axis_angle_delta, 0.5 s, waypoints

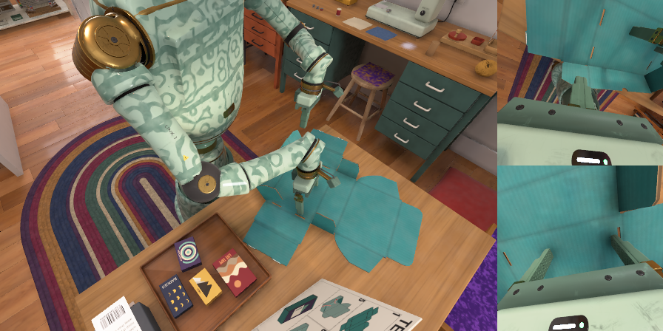R 461 -42 16, 19 0 -98, 0 -100 0, 110. L 342 160 110, 6 -21 -98, 0 -98 21, 0. Base. Camera 523 -515 746, -31 52 -79, 86 51 0

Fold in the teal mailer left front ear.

right position: 0.1 0.0 -1.0; rotation: 0.92 -0.32 0.22 0.7; gripper: 11.0
left position: -5.6 -0.3 -5.2; rotation: 0.17 0.98 -0.13 0.6; gripper: 0.0
base: 0.0 0.0 0.0
